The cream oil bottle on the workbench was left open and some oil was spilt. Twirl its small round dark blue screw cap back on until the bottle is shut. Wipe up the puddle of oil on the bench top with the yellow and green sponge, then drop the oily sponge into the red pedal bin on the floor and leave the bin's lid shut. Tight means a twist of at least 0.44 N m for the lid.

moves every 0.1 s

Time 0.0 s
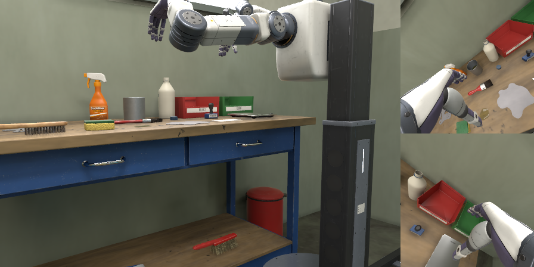C506 R537442675500600500442500581096t515488623i521606624m504606625r487607622l472604602e626409689 L468438576500600500558500419096t515512623i521394624m504394625r487393622l472396602e492449499

hold
R500497500 L500497500
R500490500e500491500 L500490500e500490500
R500482500e500482500 L500482500e500482500
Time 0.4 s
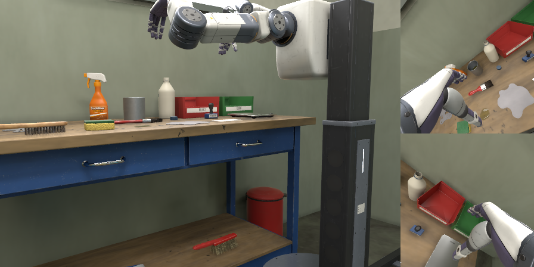C506 R537438675500600500442500581096t515488623i521606624m504606625r487607622l472604602e626408688 L468435576500600500558500419096t515512623i521394624m504394625r487393622l472396602e492447499

R500478500e500478500 L500478500e500478500
R501478500e500478500 L501478500e500478500
R500481500e500480500 L500481500e500481500
R500488500e500486501 L500489500e501488500
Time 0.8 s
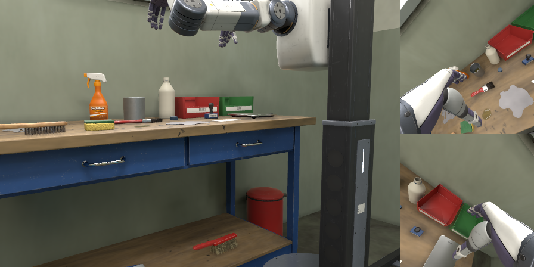C506 R537429675500600500442500581096t515488623i521606624m504606625r487607622l472604602e626398688 L468426576500600500558500419096t515512623i521394624m504394625r487393622l472396602e492437499

hold
hold
hold
hold
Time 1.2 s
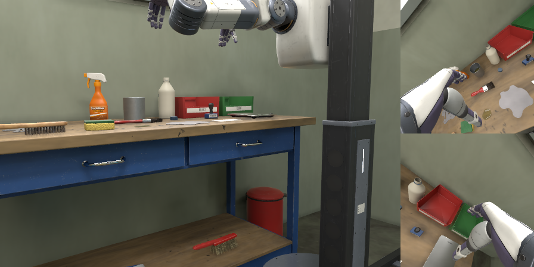C506 R537429675500600500442500581096t515488623i521606624m504606625r487607622l472604602e626397689 L468426576500600500558500419096t515512623i521394624m504394625r487393622l472396602e493436499

R500500500 L500499500
B500502500
B500510500
B500521500
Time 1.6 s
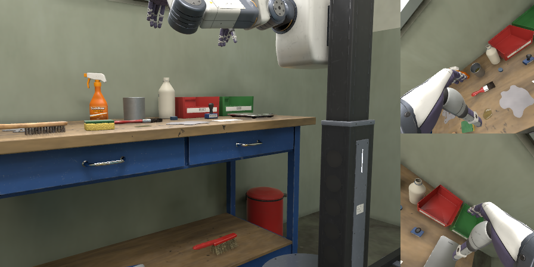C506 R536429674500600500442500581096t515488623i521606624m504606625r487607622l472604602e625397688 L467425575500600500558500419096t515512623i521394624m504394625r487393622l472396602e491436498

B500533500
B500544499
B500552499
B500558499
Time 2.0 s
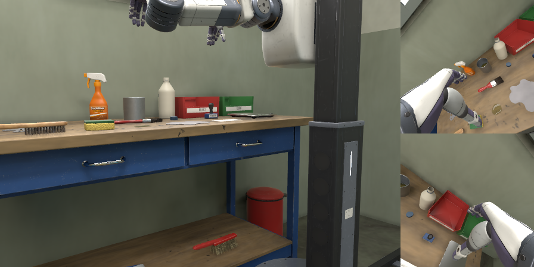C506 R518429662500600500442500581096t515488623i521606624m504606625r487607622l472604602e611397677 L450426563500600500558500419096t515512623i521394624m504394625r487393622l472396602e477436488

B500562500
B500564499
B500563499
B500561499
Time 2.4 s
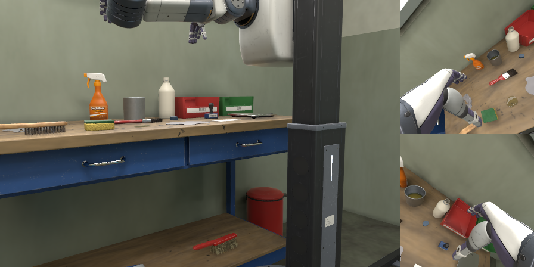C506 R498429648500600500442500581096t515488623i521606624m504606625r487607622l472604602e588397661 L430426548500600500558500419096t515512623i521394624m504394625r487393622l472396602e454436472

B500556500
B500549500
B500540500
B499531499
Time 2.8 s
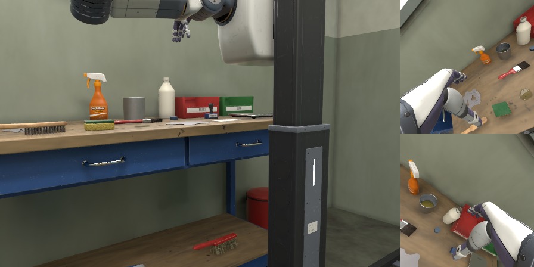C506 R478429633500600500442500581096t515488623i521606624m504606625r487607622l472604602e570397648 L410426534500600500558500419096t515512623i521394624m504394625r487393622l472396602e436436459

B499519499
hold
hold
hold
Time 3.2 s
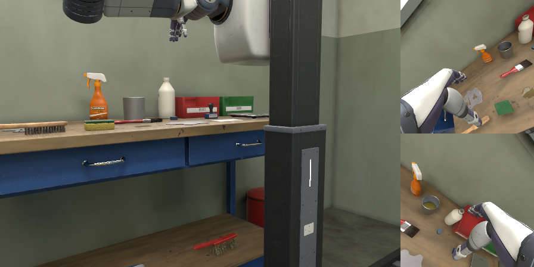C506 R477429632500600500442500582096t515488623i521606624m504606625r487607622l472604602e567397645 L408426533500600500558500418096t515512623i521394624m504394625r487393622l472396602e432436457

hold
hold
hold
hold
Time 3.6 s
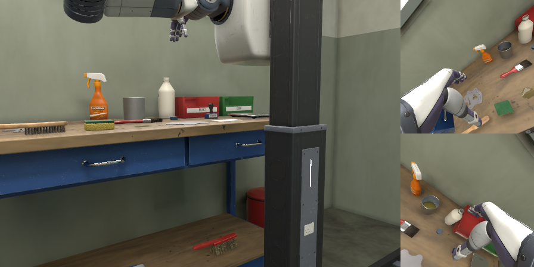C506 R477429632500600500442500582096t515488623i521606624m504606625r487607622l472604602e567397645 L408426533500600500558500418096t515512623i521394624m504394625r487393622l472396602e432436457

hold
hold
hold
hold
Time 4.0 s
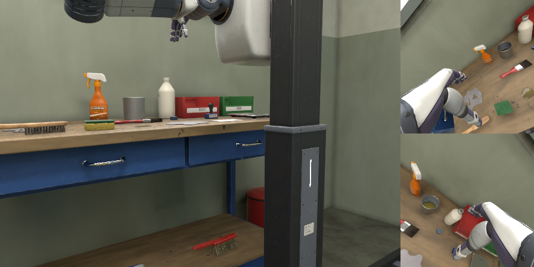C506 R477429632500600500442500582096t515488623i521606624m504606625r487607622l472604602e567397645 L408426533500600500558500418096t515512623i521394624m504394625r487393622l472396602e432436457

Rr500499500
Ri501500500m501500500r500480501l501492504
Ri502500500m502500500r501448487l503463506
Ri502500500r502438457l507439486
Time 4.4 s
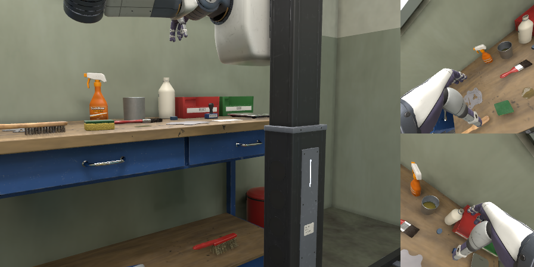C506 R477429632500600500442500582096t515488623i523605624m505606625r488566616l474578609e567397645 L408426533500600500558500418096t515512623i521394624m504394625r487393622l472396602e432436457

Rr502460447l506448460
Rl504475456
Rr501499488l501496475
Rr500500498
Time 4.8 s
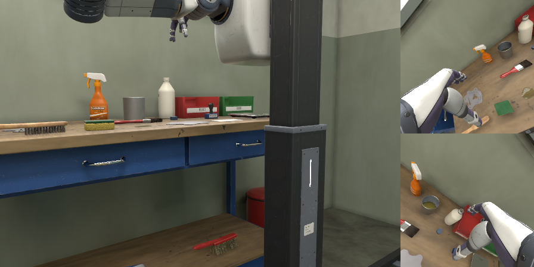C506 R477429632500600500442500582096t515488623i523606624m506606625r490540569l479538564e567397645 L408426533500600500558500418096t515512623i521394624m504394625r487393622l472396602e432436457

R500503500500499500500t500505501i500493501m500494500r500500497l500501495 L501501502501499499500
R499516502500496500500t500512501i500485501m500488500 L504506510507496496500
R497531505500493500500t500513501i501486501m500488500 L507513519514491492500
R495544508500490500500t500513500i501489500m500488500 L510519527519487489500
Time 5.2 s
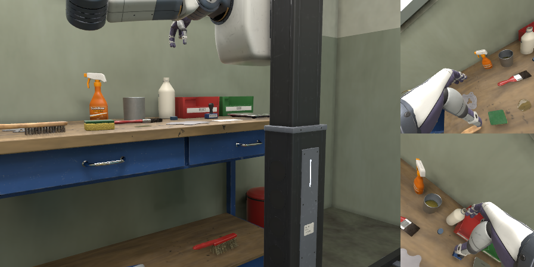C506 R476438633500600500436500577077t515500624i524591626m506594625r490540566l478539560e568401647 L410430539507599515566506425096t515512623i521394624m504394625r487393622l472396602e433441457

R494552509500488500500t500511500i500496500m500489500 L512523533523485487500
R494555509500487500500t500506500i500496500m500495500 L513525535525485485500
R494554508500487500500t500501500i500501500m501500500 L514525534525484485500
R495554508500487501500t500508500i500496500m500497500r500500499l501500499 L514526534525484486500
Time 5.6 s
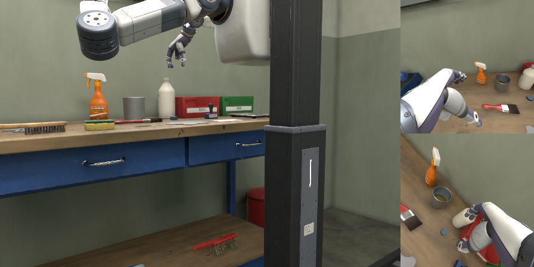C506 R473463637501600500422501563064t515508624i524587626m506587625r490540566l478539560e571415651 L416440556519583552584515447096t515512623i521394624m504394625r487393622l472396602e438459458

R495554508500488501500t500501500i500498500m500497500r501500500l501500500 L515525534525484486500
R495555509500488500500t500510500i500495500m500495500r500500499l500500499 L516526535525484485500
R494555509500487500500t500498500i500499500m500499500r500500501l500499500 L515527536525484485500
R494554509500487501500t500497500 L512527537525484486500
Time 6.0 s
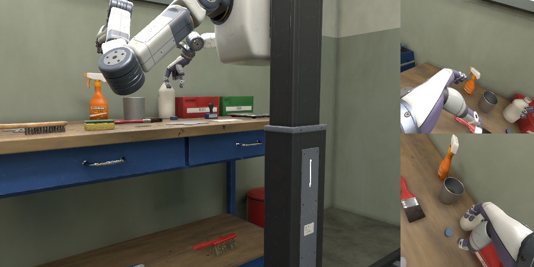C506 R471487641501600500411501546055t515513625i524583626m506583625r490540566l479539559e572428652 L423450573517552583596510474096t515512623i521394624m504394625r487393622l472396602e451481464

R495552508500488501500i500501500m500501500 L510526536524484487500
R496543507500490501500 L512520528519487489500
R497531505500493500500l500501500 L514513519514491492500
R499515502500497500500 L509507508508495496500
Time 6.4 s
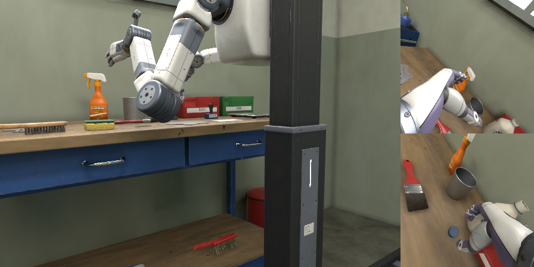C506 R469504644501600500406501534059t515510624i524584626m506584625r490540567l479539560e572438651 L428457585508526596600500492096t515512623i521394624m504394625r487393622l472396602e472501480

Rr500500499 L502503501
R499499499
hold
hold
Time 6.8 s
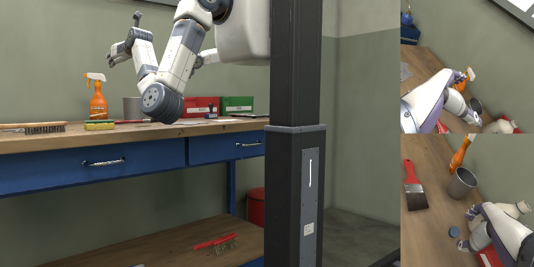C506 R469504643500600500406500534059t515509624i524584626m506584625r490540566l478539560e572438651 L427457584507526596600500493096t515512623i521394624m504394625r487393622l472396602e474503481

hold
R500515500t500504500i500498500m500498500
R499529499t501517498i499492499m500492498r500500498l501500498
R499533499t500506500i500497500m500497500r500501500l501500500 L500500500
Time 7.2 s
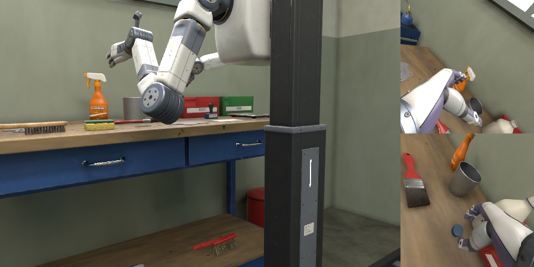C506 R469510643500600500406500534051t515515624i524581625m506581625r490540565l479539559e571442650 L428457585507526596600500493096t515512623i521394624m504394625r487393622l472396602e474503481

R499528500t501518497i499490499m500490498r500501498l500500498
R500523501t499493501i500502500m500502501r500500501l500500501
R500517500
R500510500
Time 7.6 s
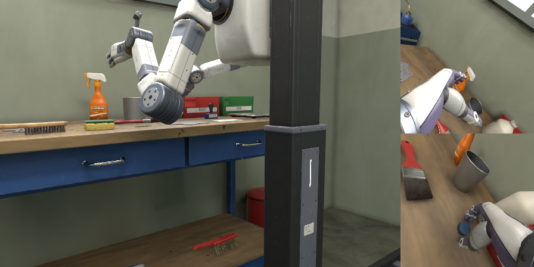C506 R469521643500600500406500534049t515516625i523579625m506580625r490540566l479539559e570447648 L428457585507526596600500493096t515512623i521394624m504394625r487393622l472396602e474503481

R500503500
hold
R500500500
hold
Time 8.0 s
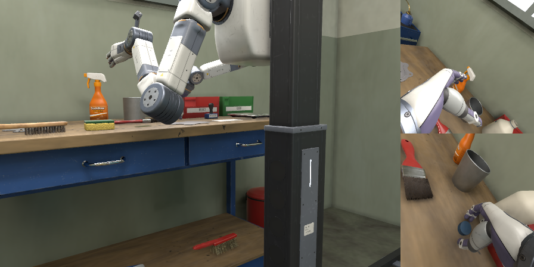C506 R469521643500600500406500534052t515514625i523580625m506580625r490540566l479539559e570448648 L428457585507526596600500493096t515512623i521394624m504394625r487393622l472396602e474503481

hold
R499500501t500506500i500495500m500495500
R499500502
R500500502t500506500i500495500m500495500
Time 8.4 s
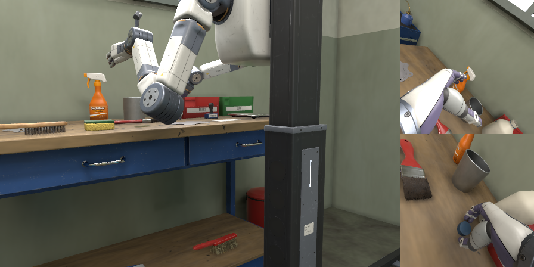C506 R468521644500600500406500534043t515518625i523576625m506576625r490540566l479539559e570448648 L428457585507526596600500493096t515512623i521394624m504394625r487393622l472396602e474503481

R500500501t500505500i500496500m500495500
Rt500505500i500496500m500495500
R500497500t500505500i500496500m500495500 L501500502
R502485499t500505500i500496500m500495500 L505502512
